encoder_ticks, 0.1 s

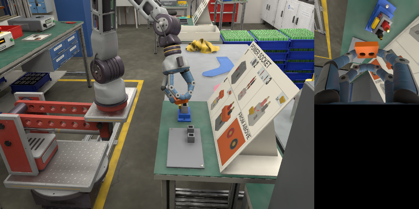R joints 38 2 122 -22 32 -49, 681 -345 114, 22 -43 -88, 89 46 0, 41, tips 18 -27 146, 18 30 146, -18 5 140, -18 -5 140. Torso joints 204. Camera 673 -1120 517, -9 87 -49, 100 9 -2
2480,2066,3434,1798,2414,1491,41,18,-27,146,18,30,146,-18,5,140,-18,-5,140,204

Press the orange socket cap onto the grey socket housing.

2500,2051,3444,1905,2385,1283,27,18,3,134,18,-13,127,-18,-9,132,-18,10,132,204
